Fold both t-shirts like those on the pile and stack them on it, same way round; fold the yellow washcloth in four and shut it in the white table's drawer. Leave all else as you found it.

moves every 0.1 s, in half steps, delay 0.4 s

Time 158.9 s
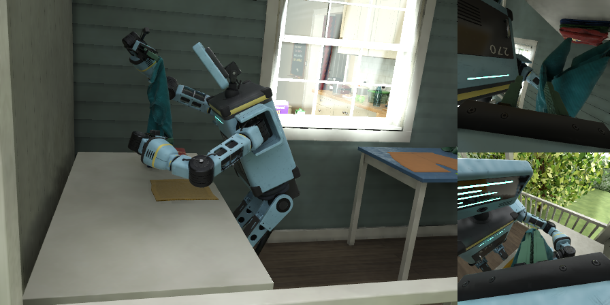C515 R424530743571533438445470422002e426569810 L440616722542512590410501543042e484625638

L513506523
L507504514
L502502504
hold
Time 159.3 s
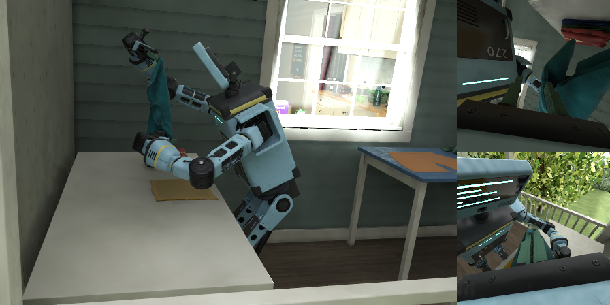C515 R424531743571533438445470422002e425570810 L443618728542512590410501543042e485627639

hold
L493502510
L485504523
L482504527
L482502527e479496519
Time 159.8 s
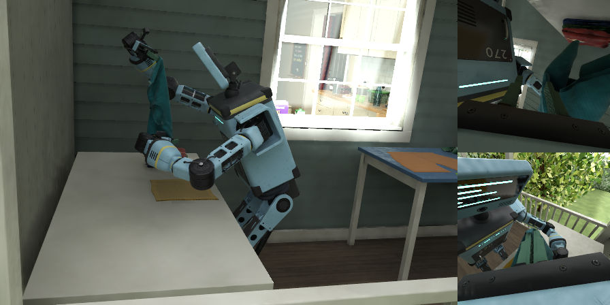C515 R424531743571533438445470422002e425569810 L445619730542512590410501543042e485628639

L492502527e483496515
L502500528500500502500e489500511
L505498522
L507496518
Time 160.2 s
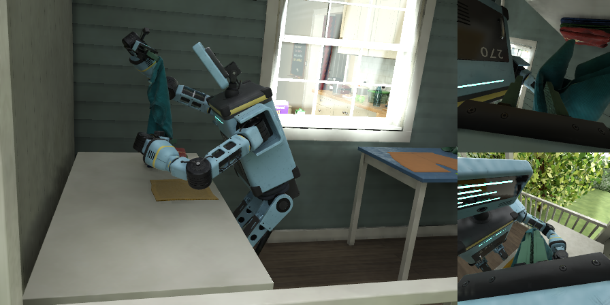C515 R424531743571533438445470422002e425569810 L442620735543512590410501543042e482629642

L507498514
L507500512
hold
hold
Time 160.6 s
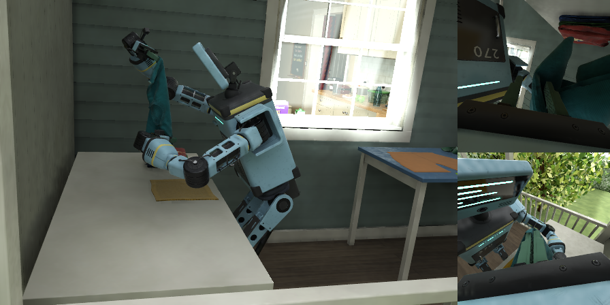C515 R424531743571533438445470422002e425570810 L442619740542513590410500543042e479629645

L500500500
hold
hold
hold
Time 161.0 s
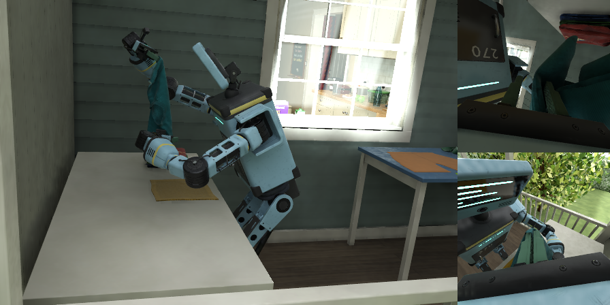C515 R424531743571533438445470422002e425569810 L443619742542513590410500543042e479629645

hold
hold
hold
hold
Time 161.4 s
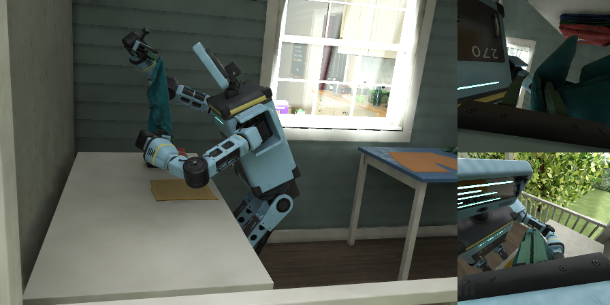C515 R424531743571533438445470422002e425570810 L443619742542513590410500543042e479629645

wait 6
L496492498500500500491
L494486496500500500484
L492482496
L492484496
L494490498
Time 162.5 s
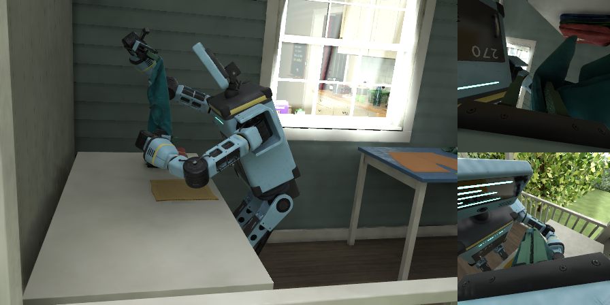C515 R424531743571533438445470422002e425570810 L443619742542513590410500543042e479629645

hold
L500498500
L500498500500500500490
L500500500500500500492
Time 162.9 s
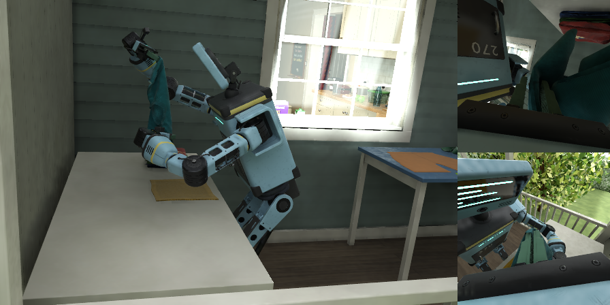C515 R424531743571533438445470422002e425570810 L441616741542513590410500543026e478627646

hold
L498500500
hold
L500500500
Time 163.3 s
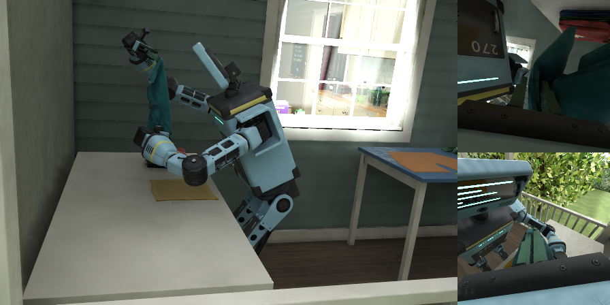C515 R424531743571533438445470422002e425570810 L441615741542513590410500543020e477627646

hold
hold
hold
hold
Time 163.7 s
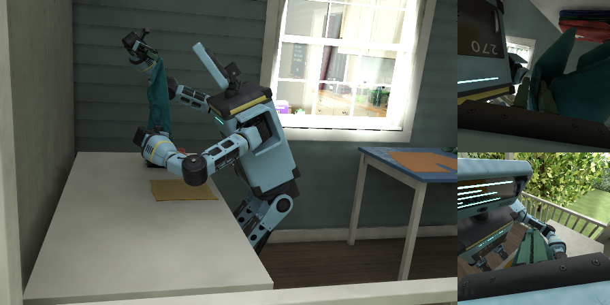C515 R424531743571533438445470422002e425570810 L441615741542513590410500543018e477627646

hold
hold
hold
hold
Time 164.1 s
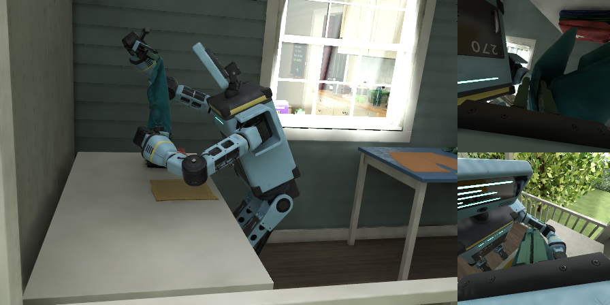C515 R424531743571533438445470422002e425570810 L441615741542513590410500543018e477627646

hold
hold
hold
hold
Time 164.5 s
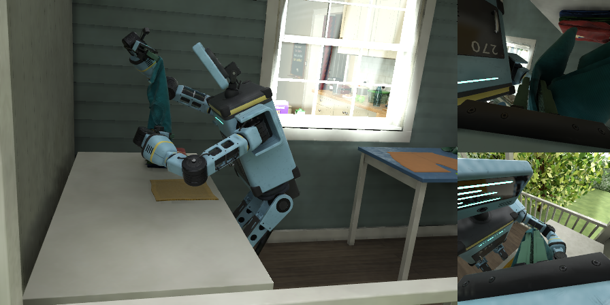C515 R424531743571533438445470422002e425570810 L441615741542513590410500543018e477627646

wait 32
L500500500500500500491
hold
L498498500
hold
hold
L500500500500500500495
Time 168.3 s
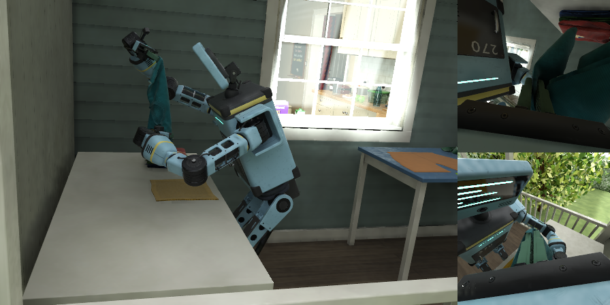C515 R424531743571533438445470422002e425570810 L441615741542513590410500543007e477627646

hold
hold
hold
hold
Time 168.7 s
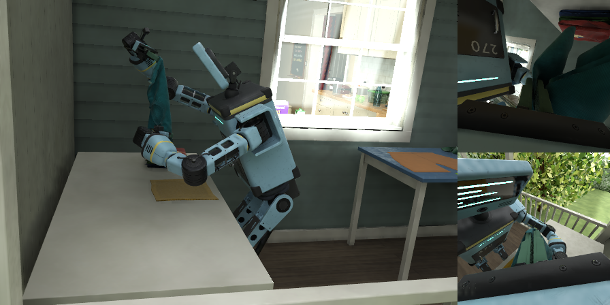C515 R424531743571533438445470422002e425570810 L440615741542513590410500543003e477627646

hold
hold
hold
hold
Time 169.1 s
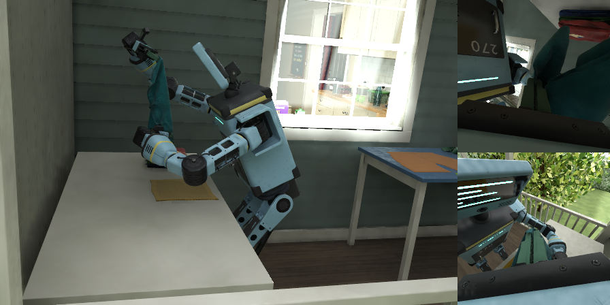C515 R424531743571533438445470422002e425570810 L440615741542513590410500543003e477627646

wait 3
B499501500
B499505500
B498510500
B496514500
B495518500
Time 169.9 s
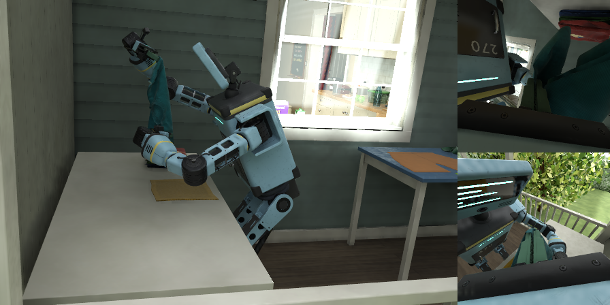C515 R424531743571533438445470422002e425570810 L440615741542513590410500543003e477627646

B494521500
B494524500
B493527500
B492530500
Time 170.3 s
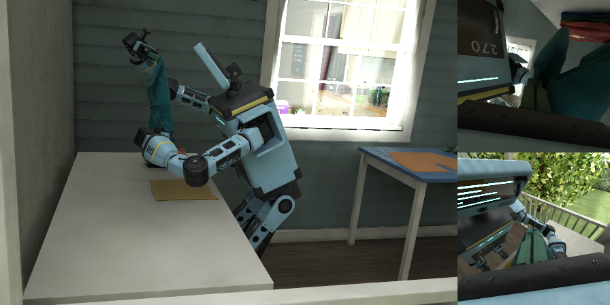C515 R426531739571533438445470422002e427570807 L443615737542513590410500543003e479627643

B491533500
B491535500
B491537500
B490538500
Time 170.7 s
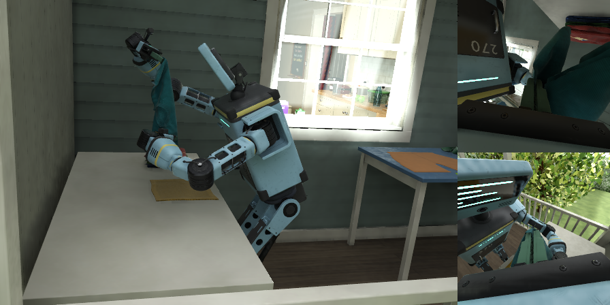C515 R431531729571533438445470422002e432570798 L448615727542513590410500543003e484627634

B490538501
B490538501
B490538500
B490538500
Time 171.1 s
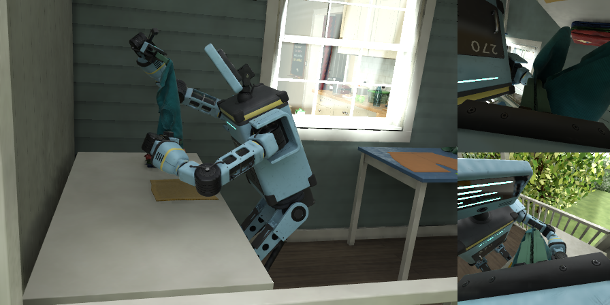C515 R439531715571533438445470422002e440570784 L456615713542513590410500543003e492627620

B490537500
B490536500
B491534500
B492531500
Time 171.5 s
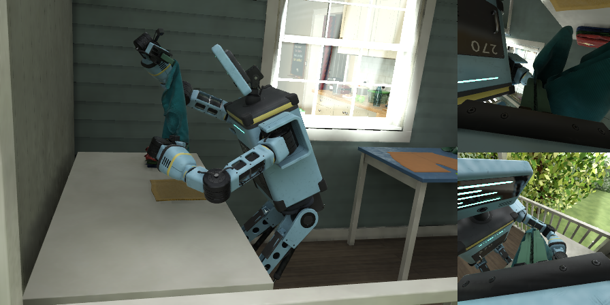C515 R447531700571533438446470422002e448570769 L464615698542513590410500543003e500627605

B493528500
B493525500
B494522500
B495518500
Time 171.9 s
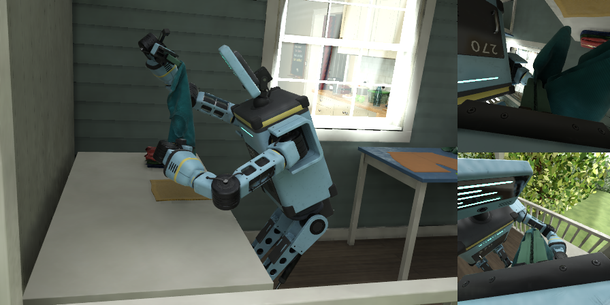C515 R456530686571533438446470422002e456570755 L472615684542513590410500543003e508627591

B496515500
B497511500
B499507500
hold
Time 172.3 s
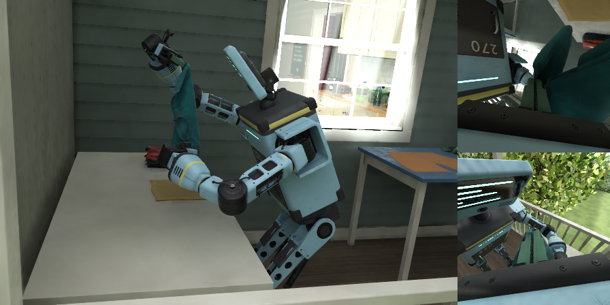C515 R461531677571533438446470422002e462570745 L478615675542513590410500543003e514627581

hold
hold
hold
hold
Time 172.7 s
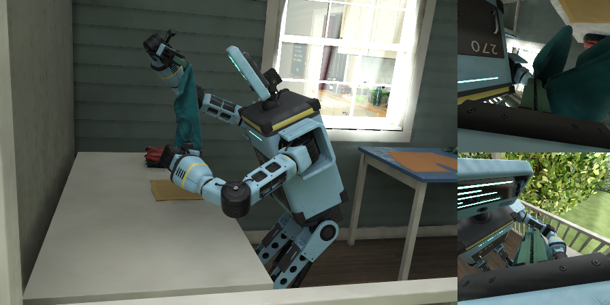C515 R463530673571533438446470422002e464570740 L480615671542513590410500543003e516627577

hold
hold
hold
hold
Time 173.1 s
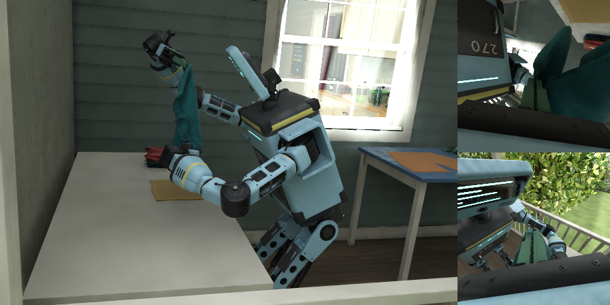C515 R463531673571533438446470422002e464570740 L479615672542513590410500543003e516627577

hold
hold
hold
hold
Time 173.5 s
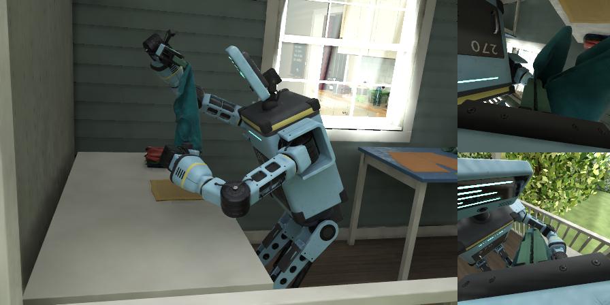C515 R463531673571533438446470422002e464570740 L479615671542513590410500543003e516627577

hold
hold
hold
hold
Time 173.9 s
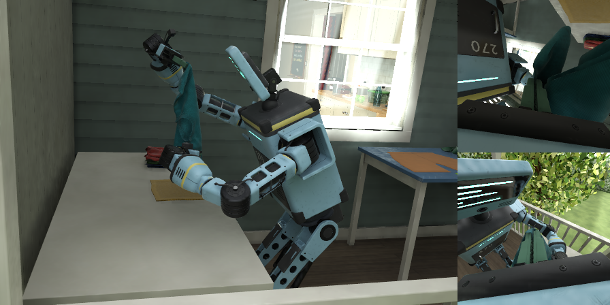C515 R463531673571533438446470422002e464570740 L479615671542513590410500543003e516627576

hold
hold
hold
hold
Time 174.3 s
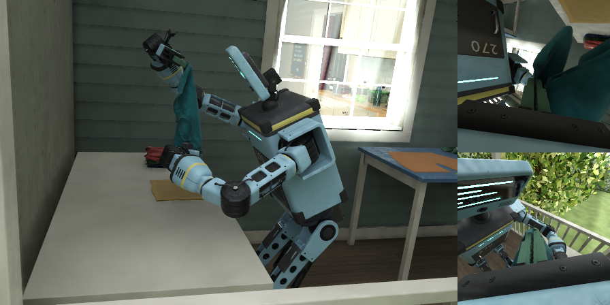C515 R463531673571533438446470422002e464570740 L479615671542513590410500543003e516627576

hold
hold
hold
hold
hold
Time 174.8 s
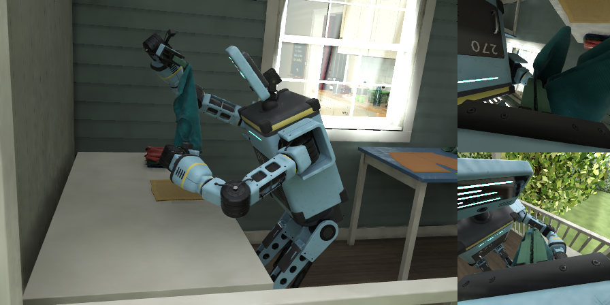C515 R463531673571533438446470422002e464570740 L479615671542513590410500543003e516627576

R500500500500504500500 L493498488494500504500
R500500502502506498500 L485498477488500509500
R500500504502508498500 L482498471485500513500
R500500502502508498500 L482498471485500513500
R498500502502510498500 L480496469485500515500
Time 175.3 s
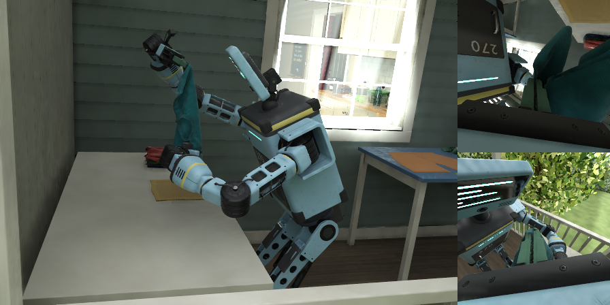C515 R463531673571533438445470422002e464570740 L479615671542513590410500543003e516627576

R498500502502510498500 L478496465483500515500
R500500504502510498500 L478496463481498515500
R500500504502510498500 L478494463481498515500
R500500502502512498500 L476492463481498517500
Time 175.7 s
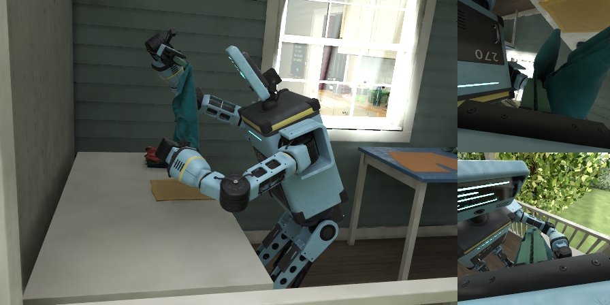C515 R463531674567533434440472425002e464571743 L476615665541526588410496543003e515622575

R500502502504512498500 L476492461481500517500e495456490
R498502504504514496500 L476490459479500519500
R498502504502514496500 L474488459479498519500
R498502504502514498500 L474486459479498519500
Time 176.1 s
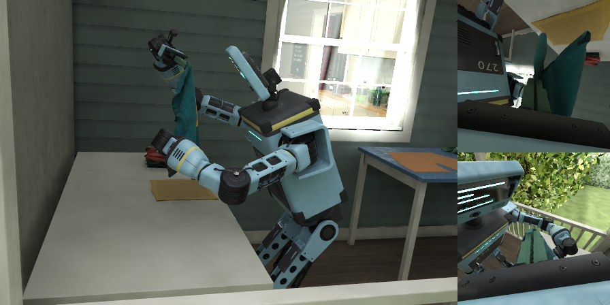C515 R462531674562533429434473430002e463573747 L471613657536543583410491543003e514615573

R500504504504514498500 L472486458477498519500
R500504504504514496500 L470482458477498521500
R500504504504514496500 L470482458479496521500
R498504504504516498500 L470480458479496521500
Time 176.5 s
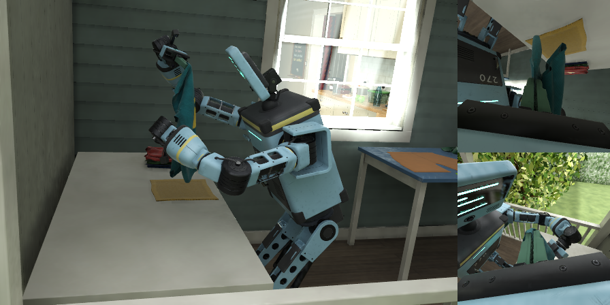C515 R462531675556533424427476436002e463575751 L465611649528559576411485544003e513606571

R498506502502516498500 L470480458477496521500
R498508504502516496500e502502532 L468478460477498521500
R498510504504516496500 L468476460479498521500e502460500
R500510506504516496500 L466474460481496523500e504462498
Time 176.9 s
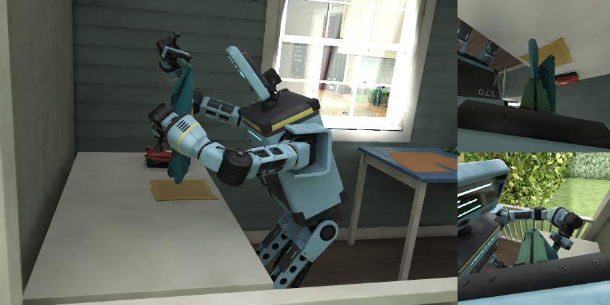C515 R462532676548534419420480444002e463576756 L458608640516574566413479545003e513598570

R500510504504516496500 L464472462481496523500e502466502
R498512502504518496500 L462476464481496521500e500468504
R498512504504518498500 L462470466481496523500e500470504
R498516504504516498500 L462474468483496523500e500476504
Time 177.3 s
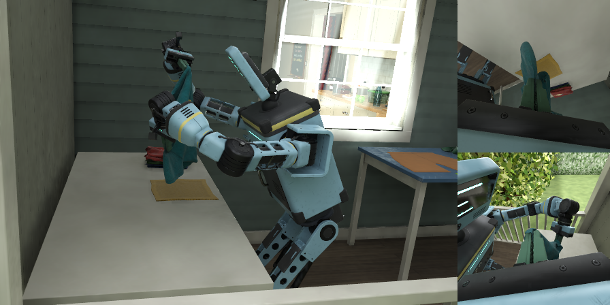C515 R462534676538535415413483454002e463577763 L451602631502585553416472547003e513590570

R500514504504516498500 L460468470483496523500
R500518504504518496500 L458470472485498521500
R498522504504518496500 L459474476485498521500
R498518506502516496500 L457470480487496521500
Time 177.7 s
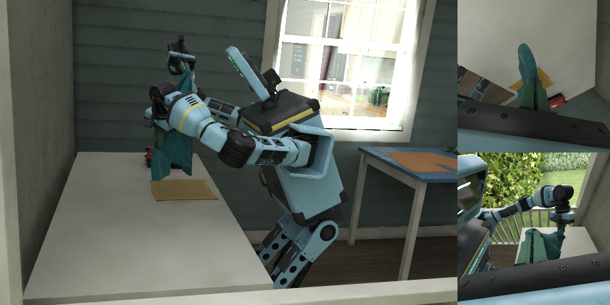C515 R461537677528537411407486465002e464578768 L443597623486590541420465549003e513583571

R500520504504516496500 L457468480487496523500
R498524504504518498500 L457470484489498521500
R498524504504518498500 L455470489491498521500
R498526504504516496500 L455472493491498519500
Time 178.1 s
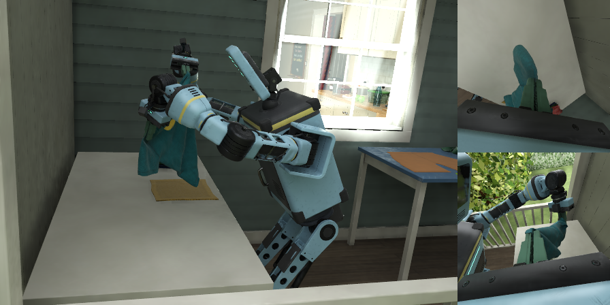C515 R461541678518538409403489477002e466579774 L434591618471591530425459552003e513578573

R498526504504516496500 L456472497493498518500
R498528504504516496500 L456472499493500518500
R500528504504516498500 L456472503493500518500
R500530504504516498500 L456474507495500518500
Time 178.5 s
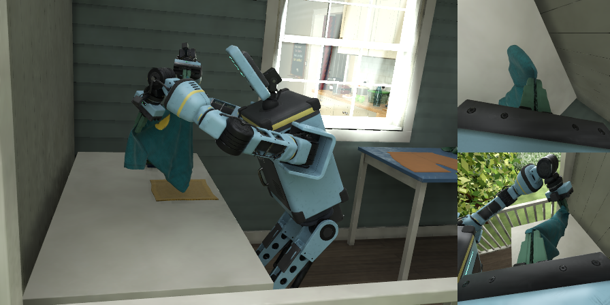C515 R461546679507540409401492489002e468581780 L425584615457587523431452553003e511574576

R498530504502516498500 L458476508497500516500
R498530504502514496500 L461478510497500514500
R500532504504514496500 L461478516497500514500
R500532504504514498500 L461480518497500516500
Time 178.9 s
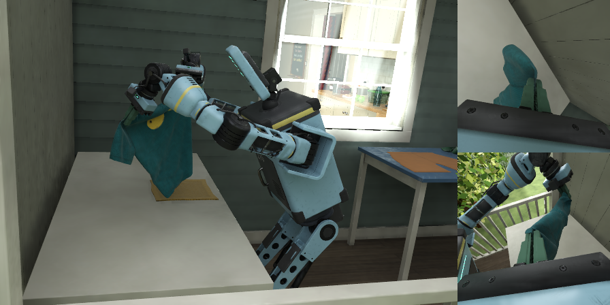C515 R461552680497543410400494501002e470582784 L415578615446582519437446556003e509572581

R498532504504514498500 L463480518499500514500
R500532502502512498500 L465482522499500514500
R500532502502512498500 L467484524499502512500
R498532504502512498500 L471486524501502512500
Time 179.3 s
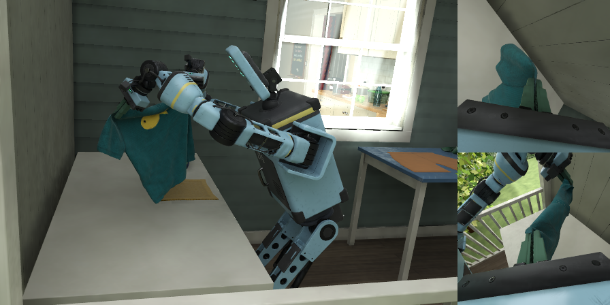C515 R461559680488545411401497512002e472583788 L406573618437576517444441557003e506570587

R498530504504512498500 L473486526501500512500e491490523
R500530502504512498500e507498510 L474488528501500512500
R500530502502510498500e509498514 L476488527501502510500
R500528504502510498500 L480490527501502510500
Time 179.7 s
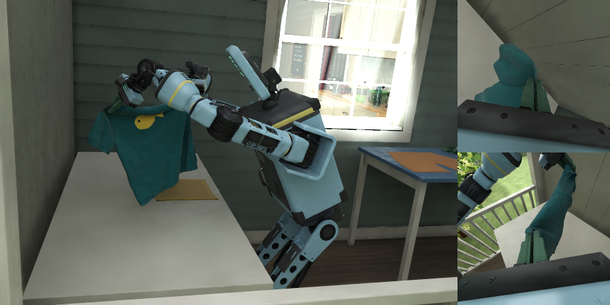C515 R461566681481546414402498521002e474585792 L399570623431570517450436558003e503568593

R500526504502510498500 L480490527501502510500
R500526502502510498500 L481492525500502508500
R500526502502508498500 L485494523500500506500
R500514502 L491496515
